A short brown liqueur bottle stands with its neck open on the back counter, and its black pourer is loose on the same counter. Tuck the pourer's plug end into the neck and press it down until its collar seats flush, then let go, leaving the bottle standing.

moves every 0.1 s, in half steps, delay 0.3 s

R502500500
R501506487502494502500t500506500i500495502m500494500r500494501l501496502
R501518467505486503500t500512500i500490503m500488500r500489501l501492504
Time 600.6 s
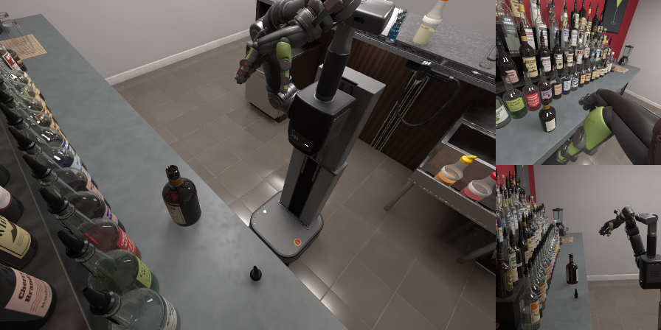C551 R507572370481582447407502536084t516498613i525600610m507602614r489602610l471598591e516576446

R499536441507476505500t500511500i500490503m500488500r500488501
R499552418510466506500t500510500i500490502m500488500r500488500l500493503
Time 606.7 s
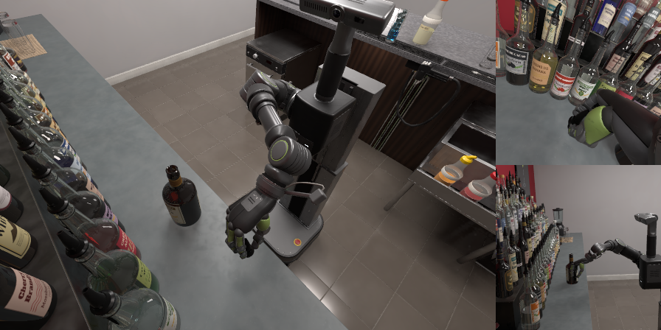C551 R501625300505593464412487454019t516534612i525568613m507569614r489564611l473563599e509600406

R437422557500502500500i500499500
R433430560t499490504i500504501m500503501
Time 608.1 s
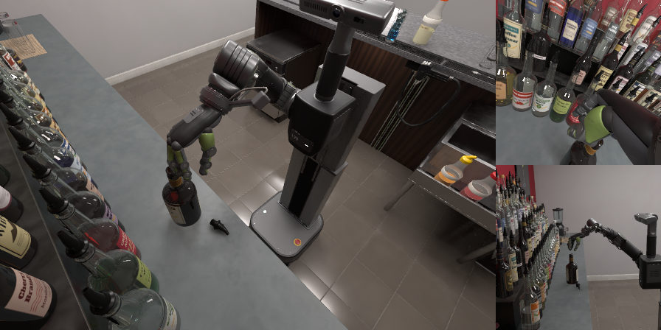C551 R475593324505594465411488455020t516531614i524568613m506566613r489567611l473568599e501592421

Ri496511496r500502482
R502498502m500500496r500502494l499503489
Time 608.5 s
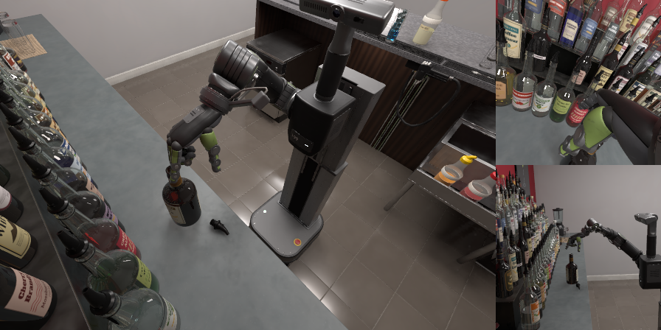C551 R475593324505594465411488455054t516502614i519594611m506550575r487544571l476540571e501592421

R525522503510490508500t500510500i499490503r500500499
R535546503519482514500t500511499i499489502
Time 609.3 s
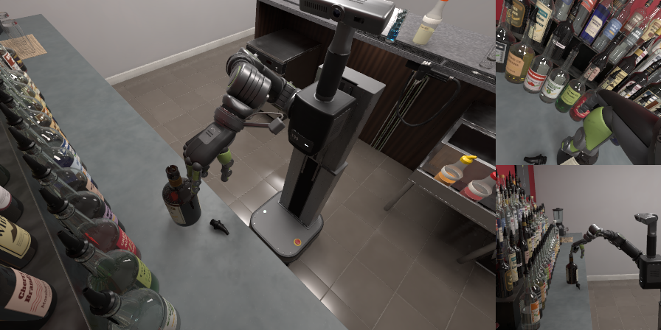C551 R481608325497599483422487439039t516512614i517583613m506550571r488546564l474544558e498594423

R514594499531472522500t500504500i500502500l500500501
R512576499524478517500i500501500
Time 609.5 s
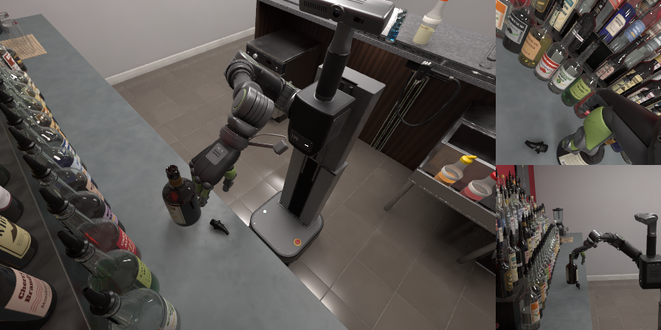C551 R483619325490599495430489429035t516514613i517580613m506550571r488546564l474544558e497595422

R508556500519484512500t500510499i500494500m500500499r499500499l501500500
R506538501512490508500t502525494i503478498m500500498r499500498l500500498
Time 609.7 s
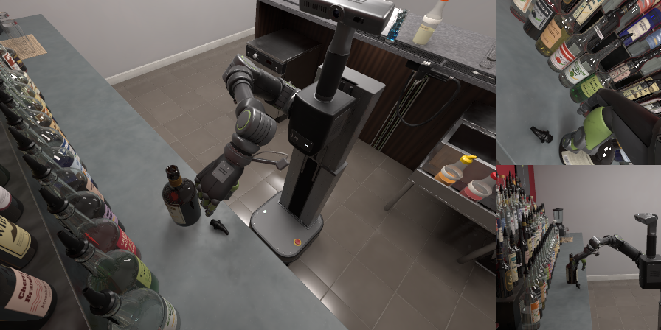C551 R484630325481598506440493420034t516515613i517579613m506550571r488546564l474544558e496598421

Rt500499500i500502500m500501500r499500500l500500499
R502504500502498502500t499493501r500500501l500500501
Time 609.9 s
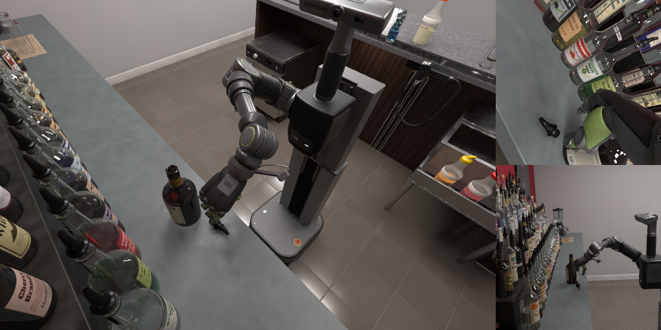C551 R485638325474596513447497415030t517518613i517580613m506549571r489546564l474544558e496599419

R502498500l500500501
R502498502500500500500
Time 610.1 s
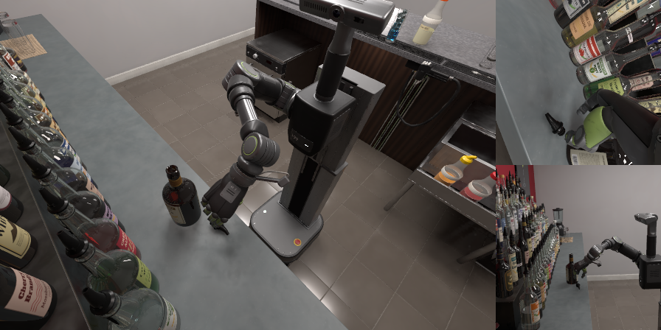C551 R485643325471594516451500413017t517527612i518572613m506549570r488546563l474544558e496600418

hold
Rt500499500
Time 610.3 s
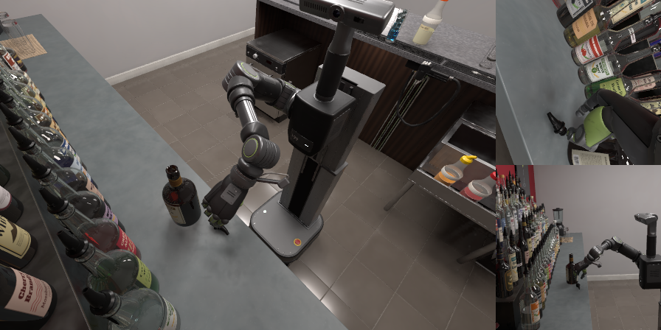C551 R485643325470594517451500413021t517525612i518576613m506550570r488546563l474544557e496600417

R502500500t500501500
R498514500t501503500
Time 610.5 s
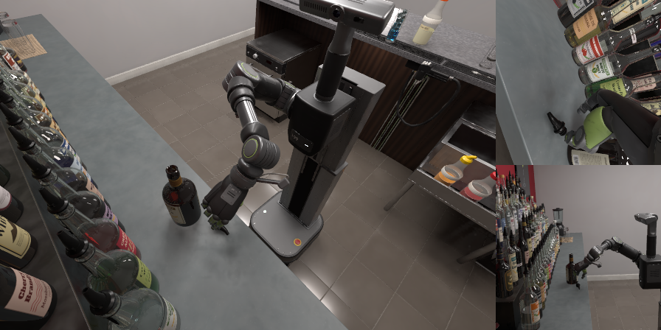C551 R485643325470594517451501413028t516521613i517580613m506550571r488546564l474544558e496600417

R494532501498498500500t501514498i500490500m500499499r500500499l500500499
R493548504t500501500i500498500m500499500r501500500l500501500
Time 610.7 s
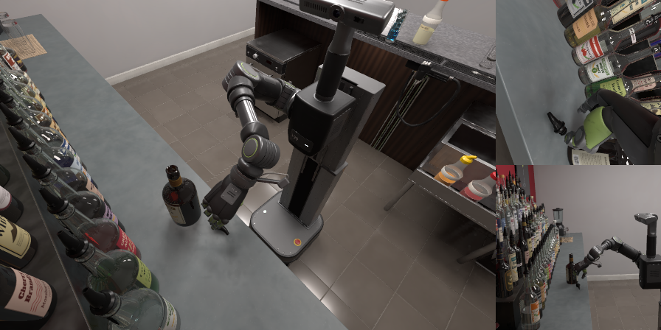C551 R485643325470594517451500413029t516521613i517580613m506550571r488546564l474544558e496600418

R495552503t501508499i501493500m500500499r500500499l500500499
R495546503t500494501i500503500m500500501r500500501l500500501
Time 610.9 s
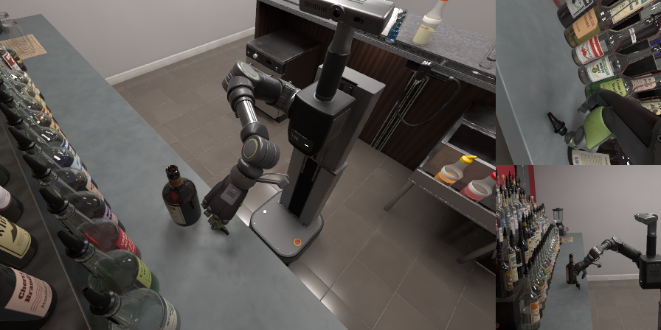C551 R485644325470594517451500413028t516522613i517580613m506550571r488546564l474544558e495601417

R498534502
R500522502
